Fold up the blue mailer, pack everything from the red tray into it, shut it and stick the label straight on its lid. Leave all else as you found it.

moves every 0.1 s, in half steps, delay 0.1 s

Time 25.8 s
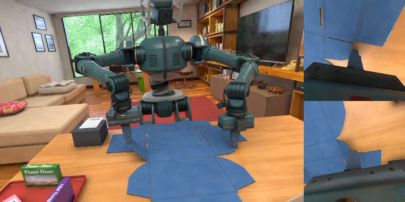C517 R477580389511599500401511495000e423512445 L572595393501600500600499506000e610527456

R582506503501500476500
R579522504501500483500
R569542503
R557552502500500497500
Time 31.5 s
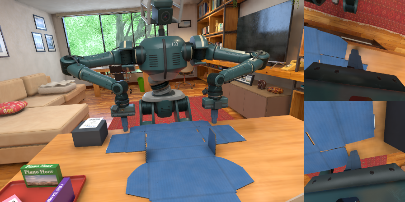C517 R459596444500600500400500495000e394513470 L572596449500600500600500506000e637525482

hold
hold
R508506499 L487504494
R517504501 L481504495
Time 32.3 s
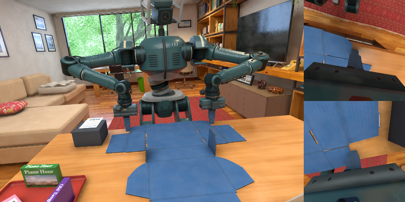C517 R463596445499600500400499495000e397513466 L568596449501600500600499506000e635527479

R510482500
R513472500
R519462502
R524454501
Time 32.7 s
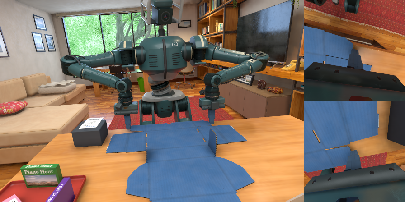C517 R464592445499600500400499495000e397511466 L568596449502600500600498506000e635527479

R539452503500500487500
R552456503500498477500
R569466503501498473500e505490491
R580482505501500470500e514498483
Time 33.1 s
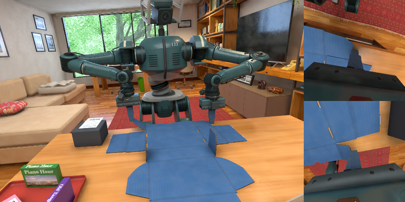C517 R469582445505600500400505495000e397509466 L569596449502600500600498506000e635526479

R579502504501500476500 L497500498500500503500
R577520505501500483500
R570540502500500490500
R559552503 L500500500
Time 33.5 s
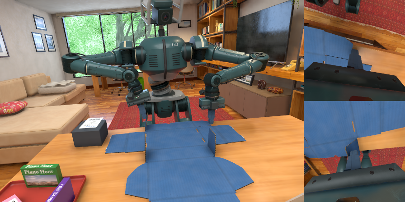C517 R489583446523597501403523495000e405513457 L568596449500600500600500506000e634527479

R539552503
R520542501
R510528500
R504518501
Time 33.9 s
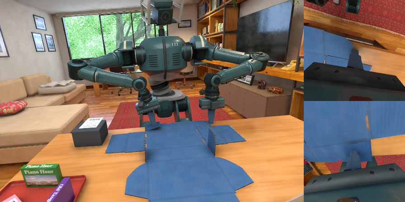C517 R496594447524597501403524495000e411518453 L568596449500600500600500506000e635527479

R503514500 L496502499
L493502499
L493498499
L493492499
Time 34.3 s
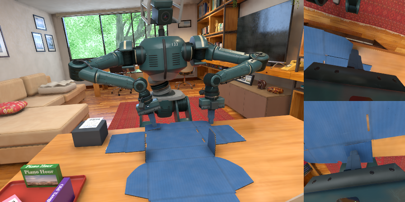C517 R496594447524597501403524495000e411519453 L568596449501600500600499506000e634527479

L493482499
L490472500
L484464500
L478458498
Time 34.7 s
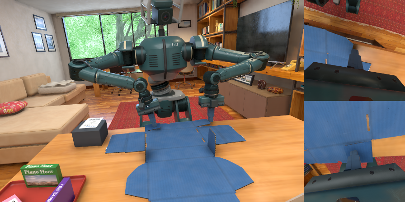C517 R496594447524597501403524495000e411519453 L567591449501600500600499506000e634525478

L466454498500500510500
L450454499499500520500
L433466498499502527500
L421482496499502530500e484506482
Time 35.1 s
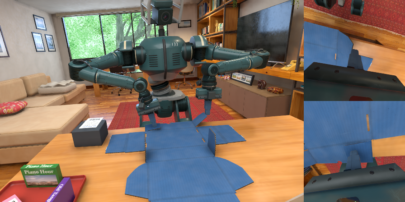C517 R496594447523597501403523495000e411519453 L559581448492600499600508506000e633523475

L420502495500500526500e477512474
L423520495499500517500
L430540495500500510500
L441552497
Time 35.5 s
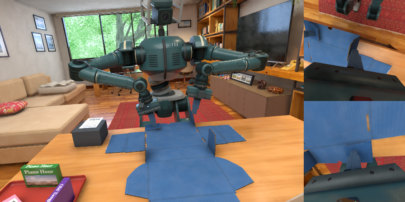C517 R496594447524597501403524495000e411519453 L544582448478597499597522505000e628526470

L461550497
L478542498
L491530498
R503510500 L496520499
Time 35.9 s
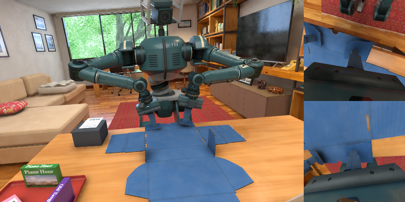C517 R496594447524597501403524495000e411519453 L534593447476597499597524505000e620534466

R504486501502500501500e505484494
R506456499500500503500 L498506499
R504422498499500507500 L498482499501500498500
R502408501500502510514 L498450499501500496500
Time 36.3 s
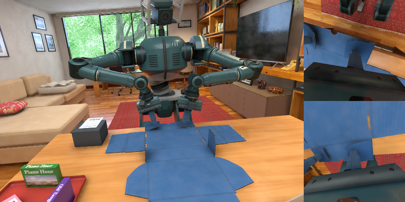C517 R497587447522598501403522495000e413513452 L534594447477597499597523506000e619534465

R499426502501514508510 L497420500499500492500
R496456502504526508524 L497412500500498490514
R490478503507538508500 L496432492501490493507e481458475
R488492503507546508528 L495462483502480494518
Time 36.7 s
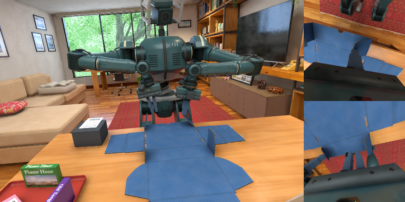C517 R497574447516599500401516505012e414507451 L533579447481598499598519506003e617528461

R486498502507550508500e503490500 L494490469506458492500
R488502503507550508525e504490498 L490506454508438493529
R486504504507550508500 L488510447508428493500
R486502504507550508522 L488512444507424491528
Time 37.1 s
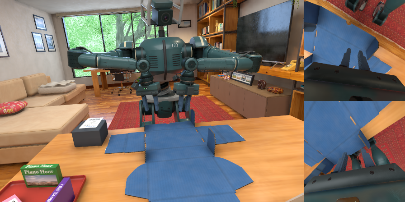C517 R494573447510600501409509541048e414505451 L532574440487599498592513536027e612525457

R486504504508550509500 L487514446507422491500
R488504503508550509522 L488516447507424491525
R488504503507550508500 L488532450506428492500
R488508503507548508514 L489550456506434492500e457516489
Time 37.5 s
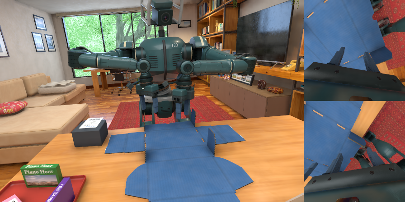C517 R490573448503600504435499576083e415505450 L529578427497600499551503586067e601528451

R490526500505538507500 L493560474504460495500
R494544495503526505500 L496560492
R498552493502514504500 L500540500
R501548493
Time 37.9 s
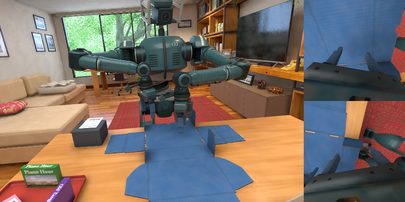C517 R488580448499600507457493590092e416509449 L528590422500600501529499596070e597532451

R501528496
R500508497
hold
R500500500
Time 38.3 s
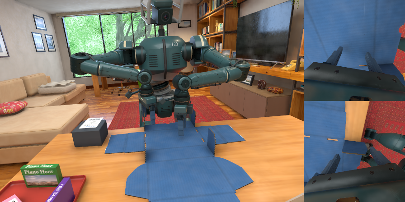C517 R489585447499600507458493590092e417511449 L528591422500600500529500596070e597532451

L500502500
R498500496 L496514499500498500500
R497500490 L493528499
R499500489 L494532501
R499498489 L497528500
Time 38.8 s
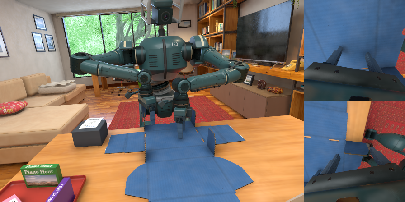C517 R488585446499600507458493590092e416511449 L527595422500600500528500596070e596533451

R499488479501502498500 L500520500
R497478465503506500500
R496472453502508501500
R497472449502508501500
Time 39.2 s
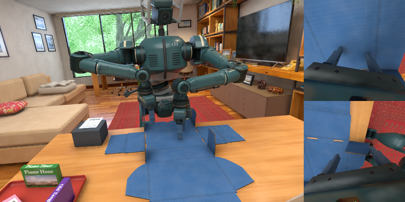C517 R488581440499600509461491592094e416509449 L527595422501600501528499596070e595534451

R498478445502508501500
R497484442500508500500
R496494441500510500500e509490495
R494500447502510501500
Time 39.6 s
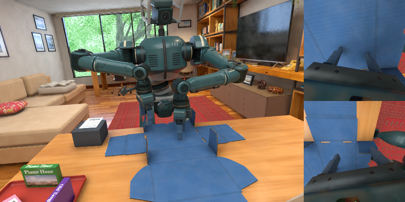C517 R487577430500599511466490594092e418508448 L527595422501600501528499596069e595534451

R496506451502508501500
R498512455502506501500
R498518460502506501500
R499522466502506501500 L502516504
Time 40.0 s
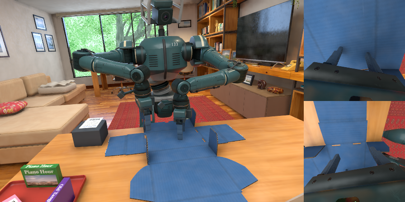C517 R486578419499599513472488595093e421508446 L527595422500600500528499596069e595534451

R497522478 L502494504
L502464504
L500424497
L500404500
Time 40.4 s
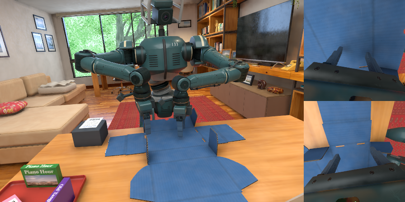C517 R487579416499599515474485595093e424509445 L527590422500600500528500596070e596533451

L498414506
L495434516
L487462538
L481482556
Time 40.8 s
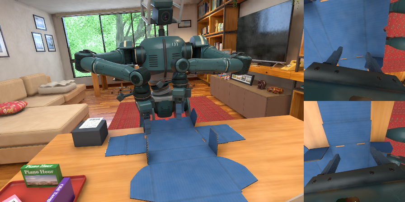C517 R486579416499599515474485595093e424509445 L525572427500600500528500596070e597524449

L480500558
L482514549
L489536527
L493554505
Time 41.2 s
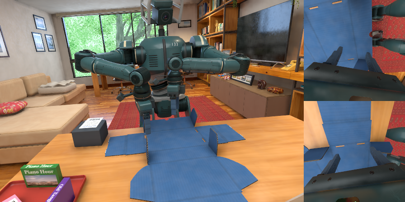C517 R486579416499599515474485596093e424509445 L522575437500600500528500596070e595527449

L497564490
L499566482
L500562477
L499554479
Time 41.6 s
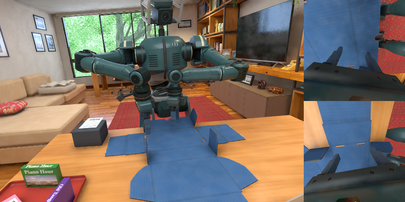C517 R486579416499599515474485595093e424509445 L522589434500600500528500596070e594533451

L500542487e498510503
R497512500 L499530494
R497492495 L501534496
R497472485 L499538494
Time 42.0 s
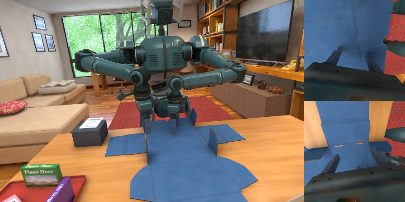C517 R486579417499599516474485595093e424509445 L522594433500600501529499596070e594534451

R500462474493504499500 L501524496
R501468457493508499500
R497482426490514500500
R494492404487520500500
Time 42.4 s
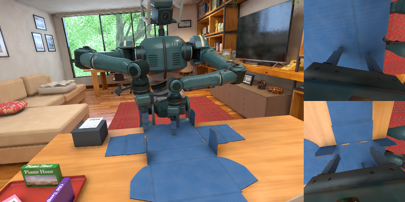C517 R486571406500600509480491598092e426505444 L522595433501600501529499596070e593535451

R494498404487520500500
R498506419489516501500
R499528443492510501500
R499552469494506501500
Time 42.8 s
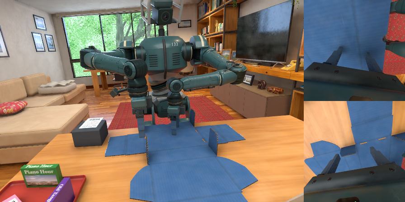C517 R485573389500600501492499600092e433507441 L522595433501600501529499596070e593535451

R499562489
R498556499
R499536502
hold
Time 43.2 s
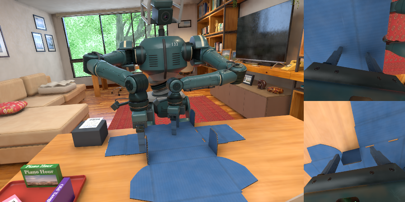C517 R485584389500600500494500600092e434512441 L522595433501600501529499596070e593535451

hold
hold
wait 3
R499504494
hold
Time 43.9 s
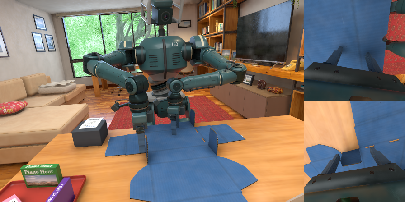C517 R485584388500600500494500600092e434512441 L522595433501600501529499596070e593535451

hold
hold
R500476497 L501504496
R501450496 L502484491
R501438498 L503466487
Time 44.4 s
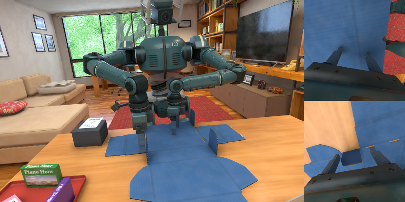C517 R485580388500600500494500600092e434510441 L522595432501600501529499596070e594535451

R500440510500498500500 L507462485499498502500
R501458531503494500500 L513480474500496500500
R503480554503488500500 L517498462500494500500
R504492579503482500500e458484518 L521508458500494500500
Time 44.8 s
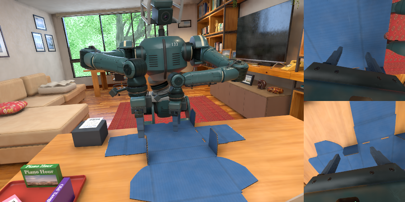C517 R485569393500600501490499600092e429505443 L524589428500600500526499596070e595532451

R506496599506478499500e455484521 L520510462
R507498607506476499500 L512506479500498500500
R506498609506474499500
R504498611507474501500 L501502498
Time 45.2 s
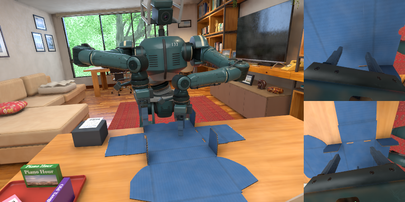C517 R486568411500600503476497597092e421502446 L527591421500600501524499597070e596532451

R505498606507476501500
R506500589506480499500
R504500567506486499500
R501500537503492500500
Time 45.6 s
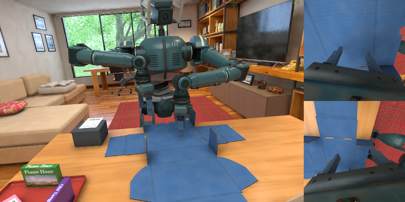C517 R487567435499600507458494590092e415502450 L527591421500600501524499597070e596532451

R500500513
R502500501
hold
hold
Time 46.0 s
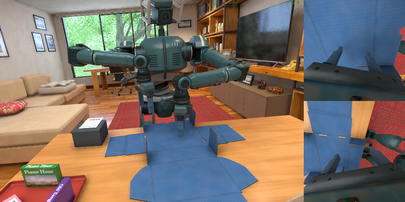C517 R488567438499600507456493589092e415502450 L527591421500600501524499597070e596532451

hold
R500500503
hold
R502500501
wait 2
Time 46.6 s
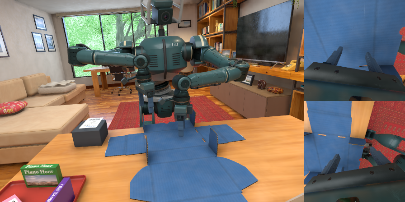C517 R488567439499600508456493589092e415502450 L527591421500600501524499597070e596532451

hold
R499518512500498500500 L500516500
R497538523 L498530499
R496552518500498500500e501518498 L498532499
R498556506 L499526502
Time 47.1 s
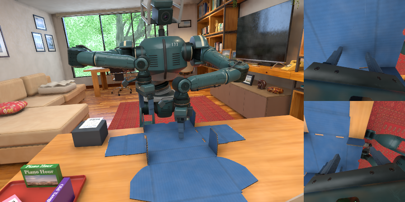C517 R487573442499600508455493589092e415505450 L527595421500600501524499597070e595534451

R500552500 L500520500
R501544493
R502526484
R502508478
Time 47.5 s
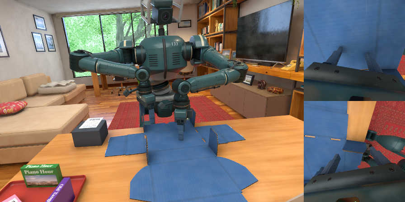C517 R487583442499600508454493589092e416509449 L527595421500600501524499597070e595534451

R501492470500502500500
R501480457500506500500
R501478450500506500500
R499480446500508500500
